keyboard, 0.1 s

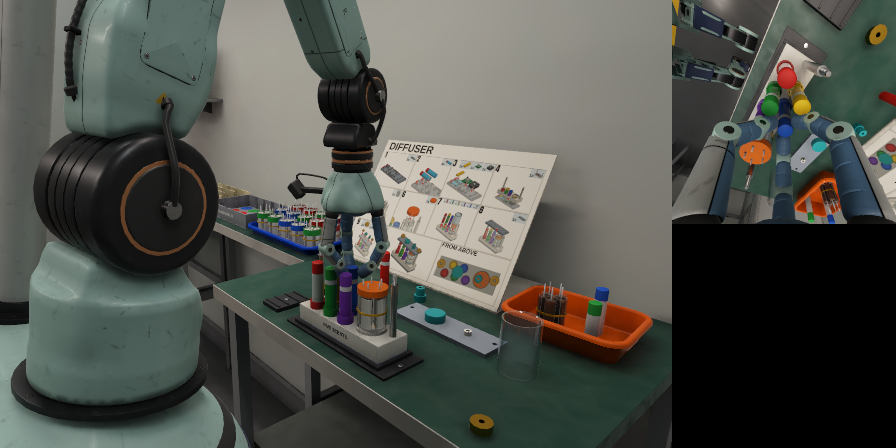R 25 247 686, 1 100 1, 78 -2 63, 18, tips 0 -16 146, 16 9 147, -15 8 146. Base. Camera 360, 0 25 97, 100 0 0

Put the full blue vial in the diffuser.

> z5
